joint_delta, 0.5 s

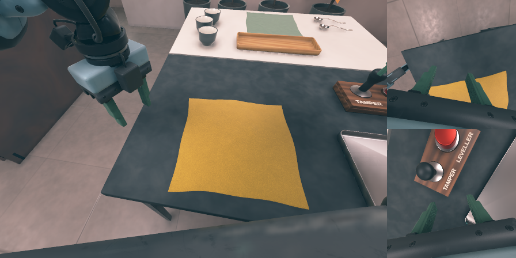R joints 146 78 -94 95 -92 106 -98, 473 -537 135, 9 -12 -99, -92 -40 -3, 62. L joints 151 29 -102 108 -66 85 -56, 456 96 117, 0 0 -100, 75 -66 0, 61. Torso joints 312. Base. Camera 216 -8 362, 58 -6 -81, -11 -99 0

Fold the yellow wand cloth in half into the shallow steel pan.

R485485504687586490868494 L475329462418497415799487 T499
